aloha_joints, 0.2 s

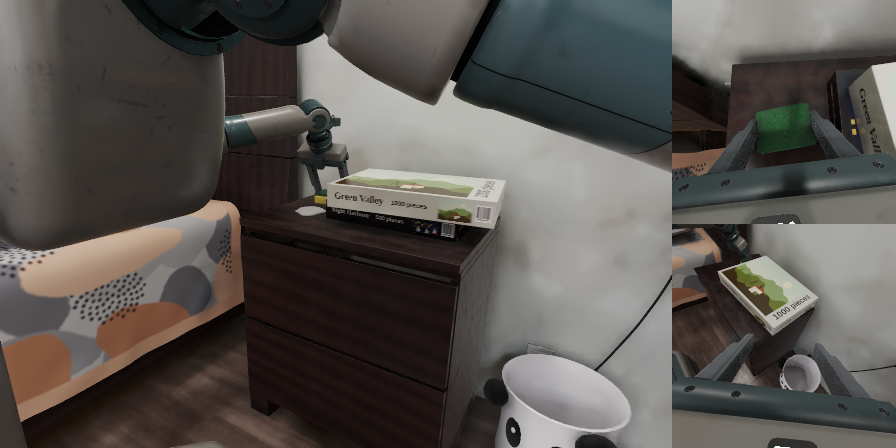R joints 34 61 5 114 -88 91 -15, 573 -405 895, 54 51 -67, 72 -69 5, 100. L joints 62 22 -55 70 37 -79 -137, 853 215 621, 48 6 -87, 12 -99 0, 83. Torso joints 462. Camera -134 -397 874, 82 50 -29, 52 -85 2
[1.082, 0.384, -0.956, 1.214, 0.644, -1.383, -2.396, 0.65, 0.599, 1.065, 0.096, 1.996, -1.531, 1.584, -0.256, 0.78, 0.462]

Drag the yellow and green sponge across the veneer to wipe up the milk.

[1.018, 0.474, -0.955, 1.429, 0.689, -1.414, -2.413, 0.64, 0.600, 1.065, 0.095, 1.996, -1.531, 1.584, -0.256, 0.78, 0.462]
